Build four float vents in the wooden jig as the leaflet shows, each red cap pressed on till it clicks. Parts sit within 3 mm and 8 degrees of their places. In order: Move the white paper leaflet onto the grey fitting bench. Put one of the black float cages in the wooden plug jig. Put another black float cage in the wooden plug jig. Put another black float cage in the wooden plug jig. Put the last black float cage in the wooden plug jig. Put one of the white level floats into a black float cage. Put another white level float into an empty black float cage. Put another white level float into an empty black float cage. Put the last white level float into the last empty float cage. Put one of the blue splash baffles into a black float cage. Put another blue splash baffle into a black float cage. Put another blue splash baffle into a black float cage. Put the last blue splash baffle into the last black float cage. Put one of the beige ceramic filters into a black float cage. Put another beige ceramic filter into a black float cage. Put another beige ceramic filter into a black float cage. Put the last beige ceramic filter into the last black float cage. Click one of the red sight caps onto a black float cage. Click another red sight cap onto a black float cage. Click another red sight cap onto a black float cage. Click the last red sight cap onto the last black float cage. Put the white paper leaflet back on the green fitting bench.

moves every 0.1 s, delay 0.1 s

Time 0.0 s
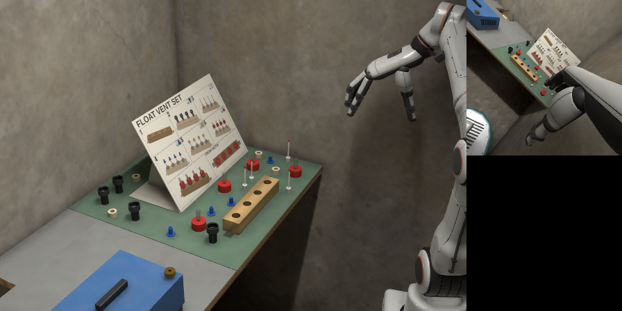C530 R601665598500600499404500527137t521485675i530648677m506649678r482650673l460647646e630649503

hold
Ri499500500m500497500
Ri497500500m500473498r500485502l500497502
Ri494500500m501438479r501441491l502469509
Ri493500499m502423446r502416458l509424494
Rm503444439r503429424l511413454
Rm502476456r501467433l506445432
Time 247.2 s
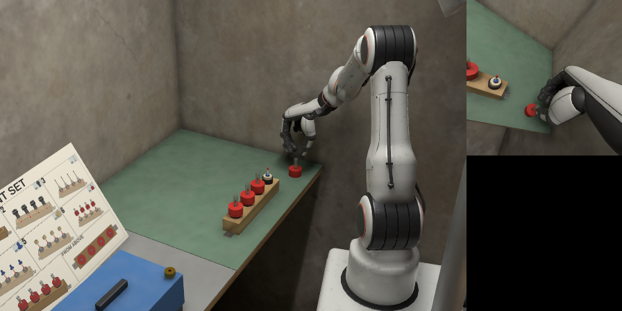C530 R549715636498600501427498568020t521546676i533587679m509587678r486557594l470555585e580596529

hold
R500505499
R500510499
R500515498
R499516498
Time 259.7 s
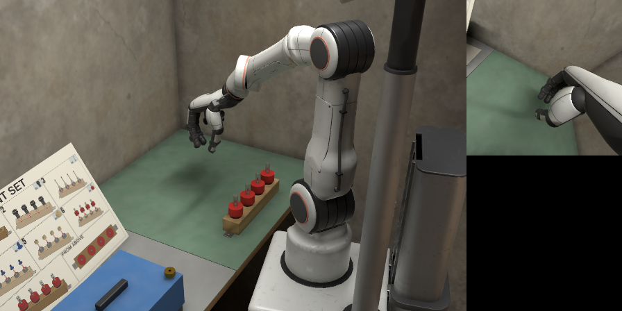C530 R479691606496600504427495568030t521541677i534592678m509592678r486557593l470556585e550586501

R472461479498498497500
R467466475498498498500
R463472472497497498500
R461477471497497498500
R459480470497497498500
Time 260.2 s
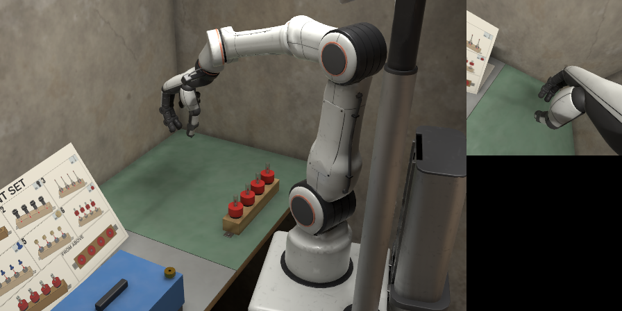C530 R460672592501600500424501565036t521538677i534595678m509595678r486557593l470556585e554586498

R458482469497497498500
R458485468497497497500
R458487468496497497500
R458488468496496498500
R458490469497496498500
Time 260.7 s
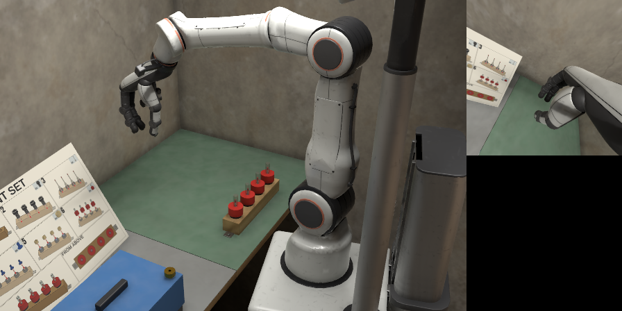C530 R439664576507600496421509561036t521538677i534595678m509595678r486557593l470556585e550586504

R458491469497497498500
R457491468497497498500
R458492468497497498500
R458493468496497498500
R458494468497497498500
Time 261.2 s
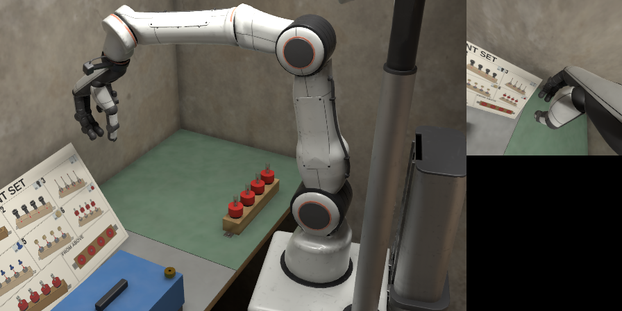C530 R413659557514599491418517555036t521538677i534595678m509595678r486557593l470556585e531587512

R458495468497497498500
R459496468497497498500
R459497469498497498500
R458497467498497498500
R458499468498498498500
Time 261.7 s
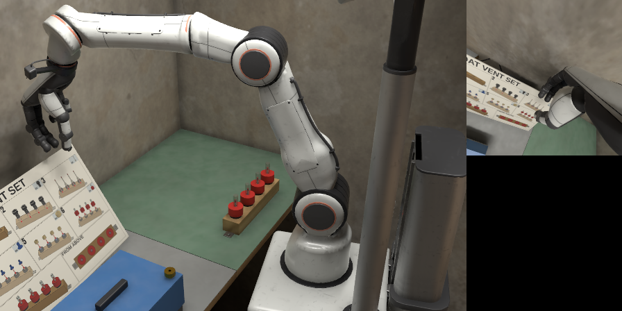C530 R392657541520597489417523551036t521538677i534595678m509595678r486557593l470556585e513593514

R459501468498498499500
R463503471498498500500
R472506479498499500500
R484509488
R494506495
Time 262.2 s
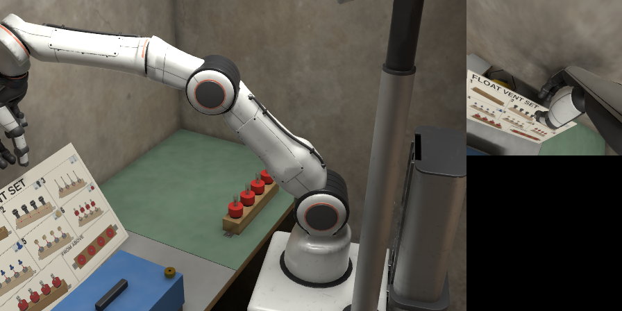C530 R372660526524596487416527548036t521538677i534595678m509595678r486557593l470556585e490607513

hold
hold
hold
hold
hold
hold
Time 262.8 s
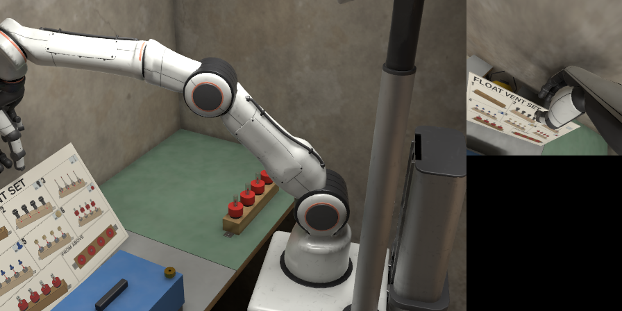C530 R371661525523596486416527547036t521538677i534595678m509595678r486557593l470556585e489609512

hold
hold
R503498502
hold
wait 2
R502506499500495500500
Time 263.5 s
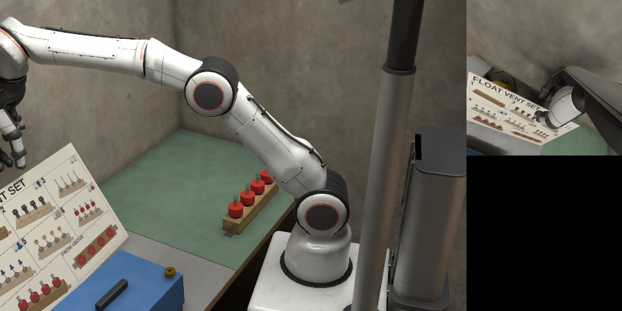C530 R372660526523596486416527547036t521538677i534595678m509595678r486557593l470556585e489608513

R503511499500492500500
R504515499500494500500
R504515499
R504515499
R504514499
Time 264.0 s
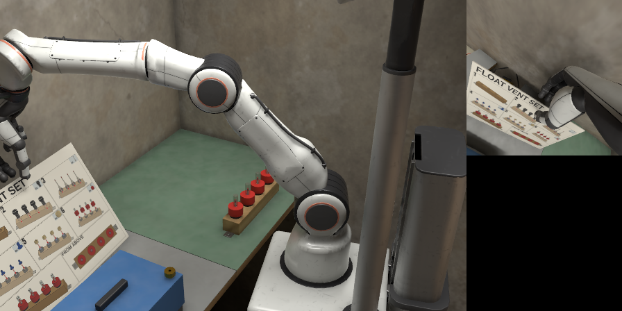C530 R373668525524596488413527540036t521538677i534595678m509595678r486557593l470556585e491607513

R504514499
R504512499
R503506499
R501501500
hold
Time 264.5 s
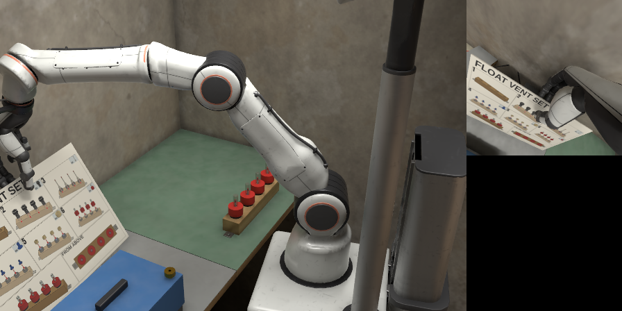C530 R374674524524596488413527541036t521538677i534595678m509595678r486557593l470556585e493605512

Rt500505500i500497500m500497500
Rt500507500i500495500m500495500
Rt500507500i500495500m500495500
Rt500506500i500495500m500495500
Rt500505500i500495500m500495500
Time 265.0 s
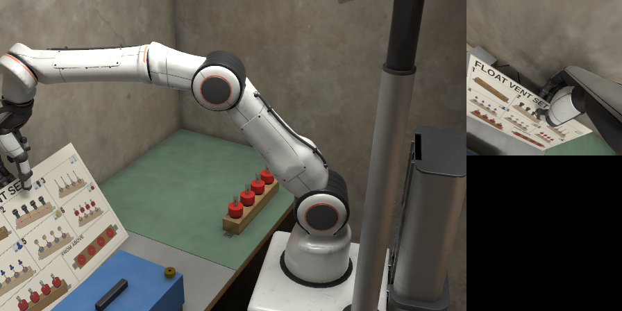C530 R374674524524596488413527541023t522545677i534590678m509590678r486557593l470556585e493605512

Rt500505500i500495500m500495500
Rt500505500i499494500m500495500
Rt500505500i499494500m500495500
Rt500505500i500494500m500495500
Rt500505500i500494500m500494500
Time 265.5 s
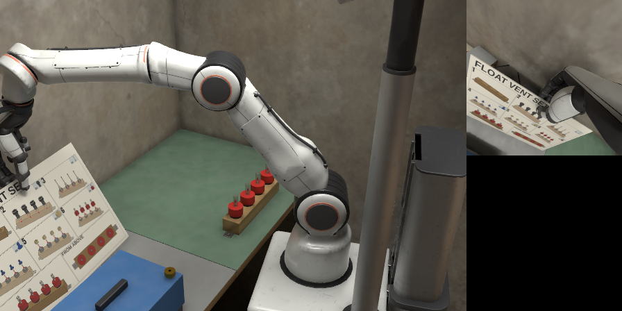C530 R374674524524596488413527541009t522552677i533582678m509583678r486557593l470556585e493605512

Rt499505500i500500499m500494500
Rt499505500m500494500
Rt500502499i500497499m500498499
Rt501507497i499493499m500496497r500500498l500500498
Rt501512495i499491498m499493495r500500496l500500496
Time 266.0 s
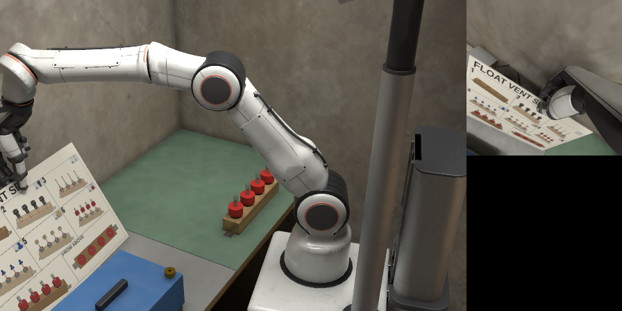C530 R374674524524596488413527541000t522556677i534578678m509578678r486557593l470556584e493605512

Rt501515495i498492498m499493496r500500496l501500496
Rr500500496l501501496
R503498500r500500496l501501496
R508495498r500501496
R515491494r500501496l500501497
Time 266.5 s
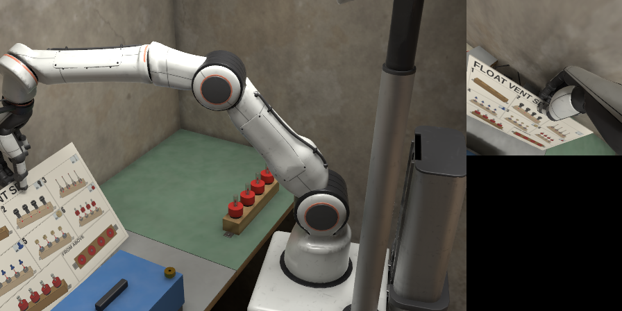C530 R375673524524596488413527541000t521558676i533577678m509578678r486557586l470557578e494604512

R524487490t502513495r500501496l500501497
R530484487
R531481487r499501496l500501497
R528477489
R520472498
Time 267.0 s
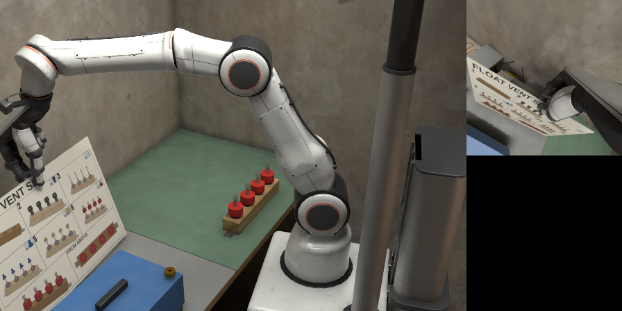C530 R389665517523597488412526541000t521557676i533576678m509577677r486559581l469559573e509595509

R513471508t502514495r500502499l500501499
R513479522
R518490533500501499500
R522496539i499493497m500494498r499502499
R523497541
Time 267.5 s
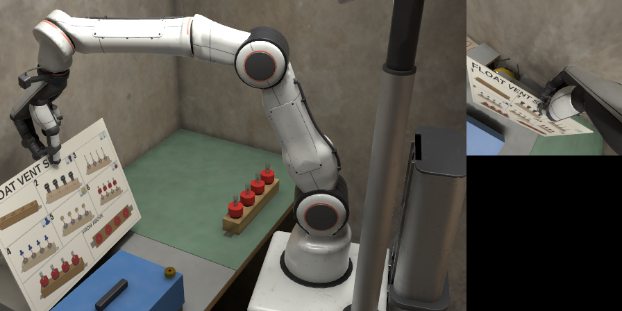C530 R398657530524596488413526542000t521557676i533576678m509577677r486560580l469560572e516592511

R524497542
R524497541500501500500
R524497541
R524497541
R524498542501501499500
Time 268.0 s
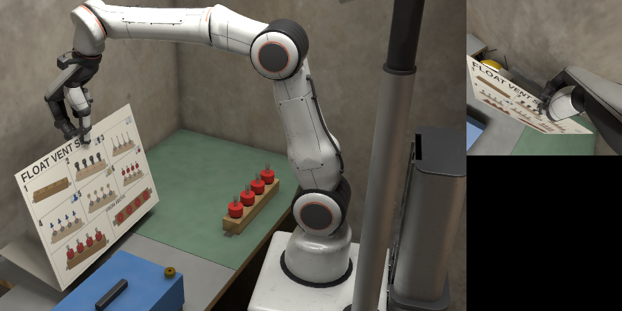C530 R409656550523596487413526542000t522557676i534576678m509577678r485561579l469560572e523590514

R524497541
R524497540
R524498541500501500500
R523498541
R524497541501501499500
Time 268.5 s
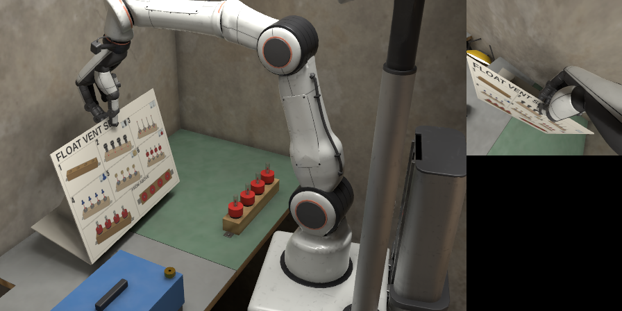C530 R422656572523596487414526543000t522557676i534576678m509577678r485561579l469560572e527589518

R524497541501501499500
R524498540
R526498539
R528499538501501500500
R530499537
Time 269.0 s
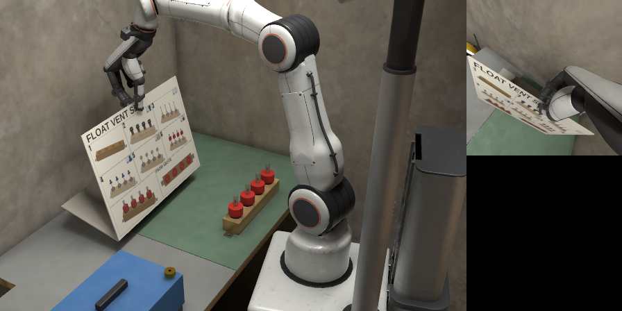C530 R436655597523596487415526545000t522557676i534576678m509577678r485561579l469560572e528590524

R531500536
R531500535500501499500
R530500536
R530500536
R531500535501501500500
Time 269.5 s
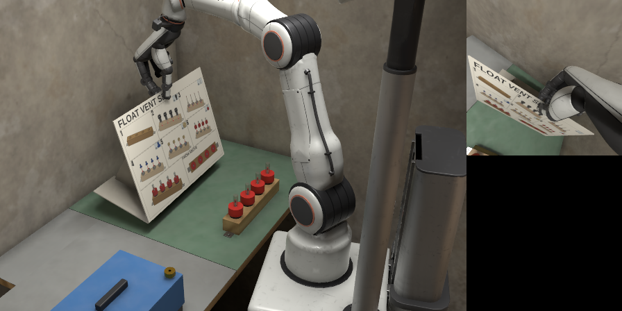C530 R451656615523596486415527546000t522557676i534576678m509577678r485561579l469560572e530591529

R531500535
R531499535
R528501532500501499500
R525504529
R516515520
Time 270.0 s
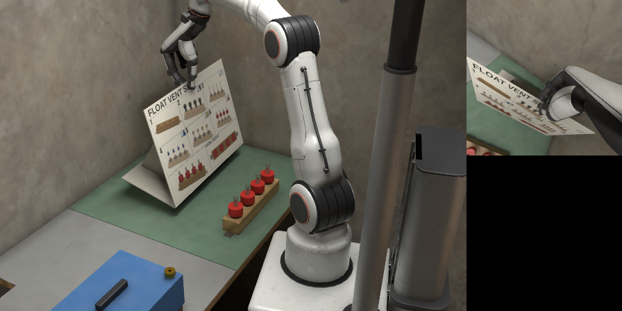C530 R468658635522596486416526547000t522557676i534576678m509577678r485561579l469560572e531594541

R505524511
R489525509
R477520512
R471516514
R472514514
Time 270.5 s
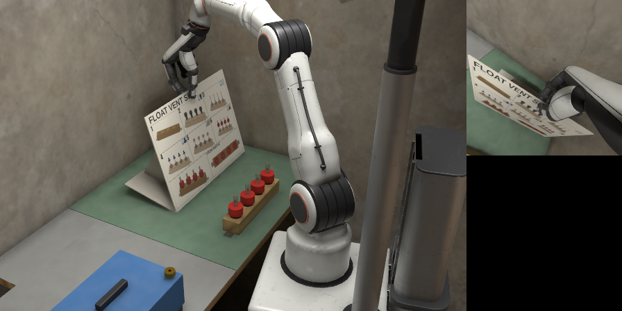C530 R462669643523596486416527547000t522557676i534576678m509577678r485561579l469560572e526600549

R478513511
R486510507t502513496i498492497m499495498
R494505502
R500502499
hold
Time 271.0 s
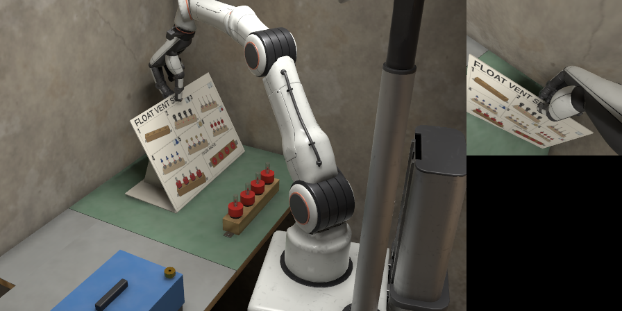C530 R454673647523596486416527547000t522558676i534577678m509577678r485561579l469560572e521605555

hold
R501498499
hold
hold
R501498498
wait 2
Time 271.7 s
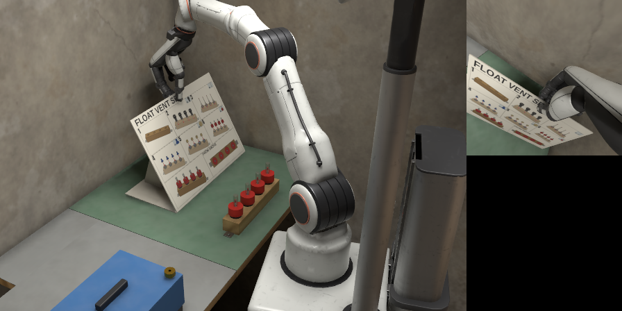C530 R455673647523596486416527547000t522557676i534577678m508577678r485561579l469560572e521605555

R501498499
hold
Rt501512496i498491497
R501500498t501506499i499496499m500498499
R502501497t500499500i500500499m500501500r501500500l499500500
R502501497i500501500
Rt500498500i500501500m500501500
Rt500498500i500502500m500502500
Rt500496500i500503500m500503500r499500500l501500500
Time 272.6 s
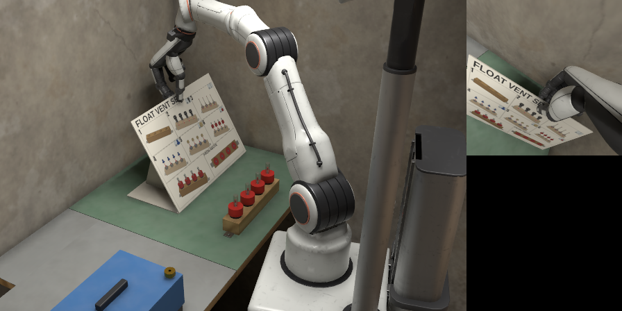C530 R455674647523596486416527547003t522556677i534579678m509579679r486561579l467560572e521605554

Rt500491500i500510499m500509499r499498506l502498505
Rt500486500i500516499m500514499r499498505l502497507
Rt500486500i500518499m500516499r500497510l501498505
Ri500509500m500509500l501497505
Ri500501501m500502500r500499507l501498504
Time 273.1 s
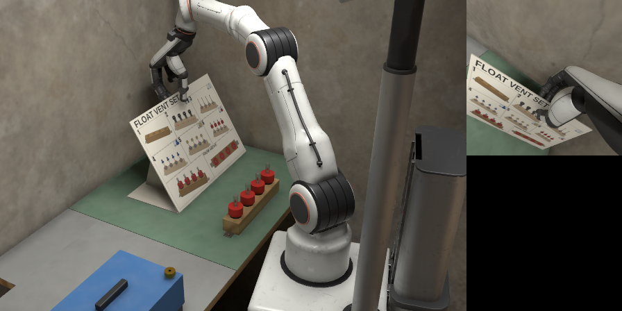C530 R455674647523596486416527547035t521540676i534598677m509596678r486558588l469557578e521605554

Ri500497501r500500503l501498504
Rm500498500r500500503l501500503
Ri500498500
hold
Rl500501501
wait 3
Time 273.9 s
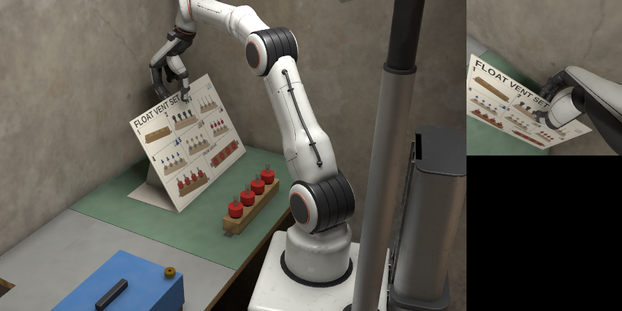C530 R455674647523596486416527547036t521538676i534595678m509595678r486557594l469556585e521605554

hold
R500499497
hold
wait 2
R498491500
R495483501
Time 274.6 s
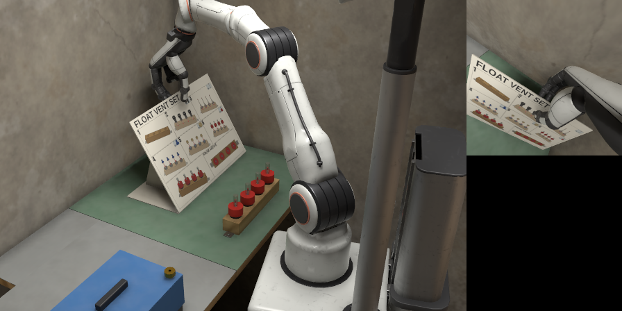C530 R454673647523596486416527547036t521538676i534595678m509595678r486557594l469556585e521605554

R494479501
R495480502
R498478501
R503474498t500497500i500503500m500503500
R512469492t500493500i500507500m500507500
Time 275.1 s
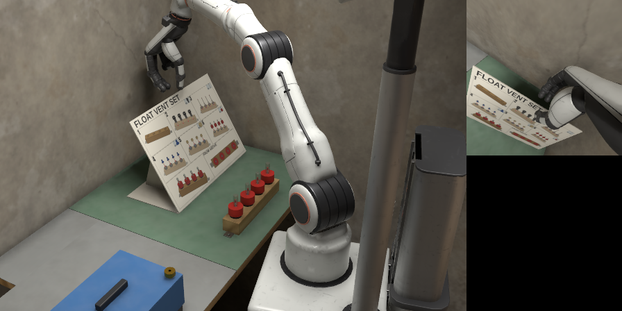C530 R452662648523596486416527547036t521538676i534595678m509595678r486557594l469556585e519608557

R523468487
R534475480
R539486476
R534494480
R525498486
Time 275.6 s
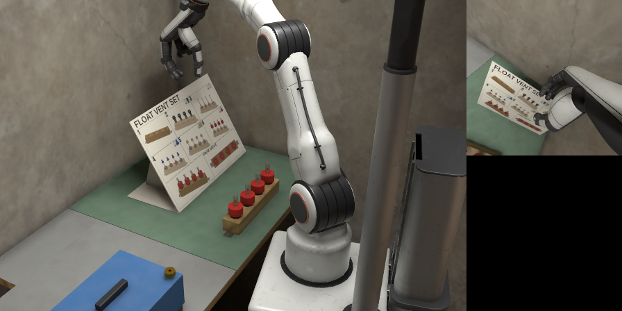C530 R467650639522597487416526547050t521531676i534602678m509602678r486557594l469556585e527598547

R513500493
R504500497
hold
hold
hold
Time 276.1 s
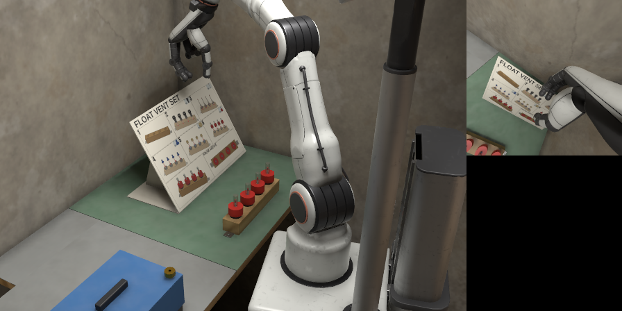C530 R471650637523596486416527547050t521531676i534602678m509602678r486557594l469556585e531595542

hold
hold
hold
hold
hold
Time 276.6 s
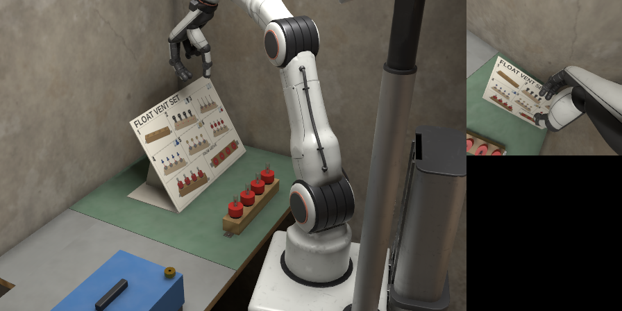C530 R471650637523596486416527547050t521531676i534602678m509602678r486557594l469556585e531595542

hold
hold
hold
hold
hold
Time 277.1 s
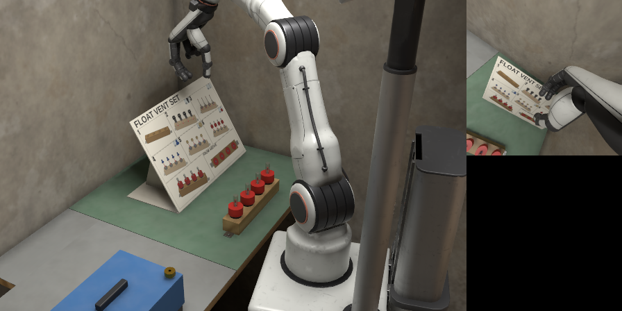C530 R471650637523596486416527547050t521531676i534602678m509602678r486557594l469556585e531595542

done
